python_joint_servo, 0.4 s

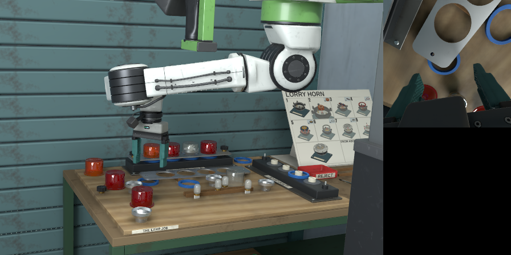R joints -76 82 99 99 -81 -83 23, 740 188 84, 0 -1 -100, -73 -68 0, 80. Torso joints 482. Base. Camera -745 737 511, 89 -41 -20, -41 -91 5
arm.servo_j([-1.330, 1.427, 1.720, 1.729, -1.409, -1.446, 0.401])
arm.gripper.move(0.080)
torso.move(0.482)
base.move(0.000, 0.000, 0.000)

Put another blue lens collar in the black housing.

arm.servo_j([-1.327, 1.423, 1.725, 1.707, -1.401, -1.443, 0.426])
